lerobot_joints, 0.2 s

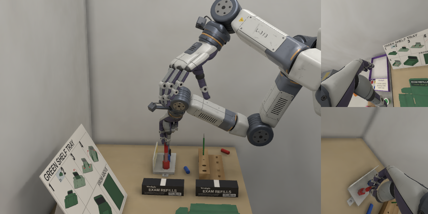R joints 10 22 21 100 -19 -104 65, 431 -553 127, 1 0 -100, -8 -100 0, 3, tips 14 36 124, 24 55 125, 5 54 125, -10 42 56, -22 41 51. L joints 91 12 -66 83 53 -98 61, 625 -8 452, 0 0 -100, -100 0 0, 96, tips 15 12 123, 21 -106 124, 4 -106 125, -13 -107 122, -28 -104 102. Torso joints 851. Base. Camera 1090 915 718, -38 -88 -27, -92 40 0
{"right_j1.pos": 9.9, "right_j2.pos": 21.6, "right_j3.pos": 20.7, "right_j4.pos": 100.3, "right_j5.pos": -18.9, "right_j6.pos": -103.7, "right_j7.pos": 64.6, "right_grip.pos": 3, "right_thumb_x.pos": 14.4, "right_thumb_y.pos": 36.0, "right_thumb_z.pos": 124.0, "right_index_x.pos": 24.0, "right_index_y.pos": 54.7, "right_index_z.pos": 125.2, "right_middle_x.pos": 5.5, "right_middle_y.pos": 53.5, "right_middle_z.pos": 124.6, "right_ring_x.pos": -10.0, "right_ring_y.pos": 42.5, "right_ring_z.pos": 56.2, "right_little_x.pos": -21.7, "right_little_y.pos": 41.4, "right_little_z.pos": 51.1, "left_j1.pos": 91.4, "left_j2.pos": 11.8, "left_j3.pos": -66.3, "left_j4.pos": 82.8, "left_j5.pos": 53.2, "left_j6.pos": -98.4, "left_j7.pos": 60.8, "left_grip.pos": 100, "left_thumb_x.pos": 15.1, "left_thumb_y.pos": 12.0, "left_thumb_z.pos": 123.1, "left_index_x.pos": 21.1, "left_index_y.pos": -105.7, "left_index_z.pos": 124.2, "left_middle_x.pos": 4.0, "left_middle_y.pos": -106.2, "left_middle_z.pos": 125.3, "left_ring_x.pos": -12.5, "left_ring_y.pos": -106.9, "left_ring_z.pos": 121.6, "left_little_x.pos": -28.1, "left_little_y.pos": -104.4, "left_little_z.pos": 102.2, "t1.pos": 850.8, "forward.pos": 0.0, "left.pos": 0.0, "turn_left.pos": 0.0}

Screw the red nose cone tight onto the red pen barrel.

{"right_j1.pos": 24.2, "right_j2.pos": 14.6, "right_j3.pos": 25.1, "right_j4.pos": 86.0, "right_j5.pos": -39.0, "right_j6.pos": -114.9, "right_j7.pos": 83.1, "right_grip.pos": 0, "right_thumb_x.pos": 16.6, "right_thumb_y.pos": 47.5, "right_thumb_z.pos": 120.4, "right_index_x.pos": 22.3, "right_index_y.pos": 47.8, "right_index_z.pos": 122.5, "right_middle_x.pos": 6.2, "right_middle_y.pos": 50.9, "right_middle_z.pos": 122.9, "right_ring_x.pos": -10.4, "right_ring_y.pos": 42.0, "right_ring_z.pos": 56.7, "right_little_x.pos": -21.4, "right_little_y.pos": 41.4, "right_little_z.pos": 51.1, "left_j1.pos": 91.4, "left_j2.pos": 11.9, "left_j3.pos": -66.3, "left_j4.pos": 82.8, "left_j5.pos": 53.2, "left_j6.pos": -98.3, "left_j7.pos": 60.8, "left_grip.pos": 100, "left_thumb_x.pos": 15.1, "left_thumb_y.pos": 12.0, "left_thumb_z.pos": 123.1, "left_index_x.pos": 21.1, "left_index_y.pos": -105.7, "left_index_z.pos": 124.2, "left_middle_x.pos": 4.0, "left_middle_y.pos": -106.2, "left_middle_z.pos": 125.3, "left_ring_x.pos": -12.5, "left_ring_y.pos": -106.9, "left_ring_z.pos": 121.6, "left_little_x.pos": -28.1, "left_little_y.pos": -104.4, "left_little_z.pos": 102.2, "t1.pos": 850.8, "forward.pos": 0.1, "left.pos": 0.1, "turn_left.pos": 0.0}
